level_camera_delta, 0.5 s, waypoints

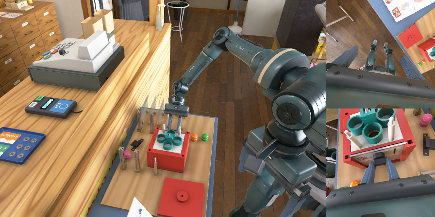R 55 791 862, -16 70 -70, -97 1 23, 29. L 205 428 296, 0 100 0, -42 0 91, 110. Base. Camera 876, 0 61 79, 100 -1 0

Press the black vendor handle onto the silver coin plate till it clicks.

R500500502500500500472 L500499499 B500500500
